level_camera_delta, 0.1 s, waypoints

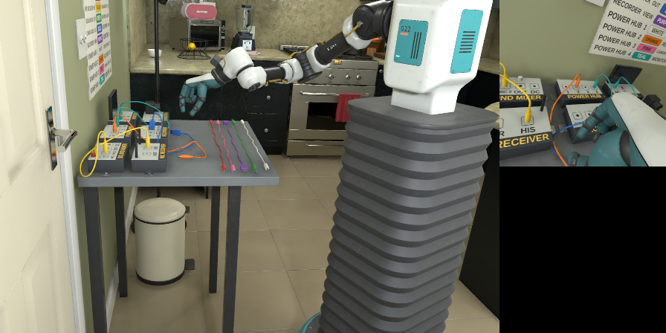R -178 335 1412, -29 94 -20, -87 -17 47, 10, tips 15 29 124, 15 64 125, 6 44 74, -10 40 66, -22 39 60. Base. Camera 1338, 2 34 94, 100 -6 0

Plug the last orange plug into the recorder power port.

R494503499500500500501i500501500m500500500r500500500l500500500 B526487500
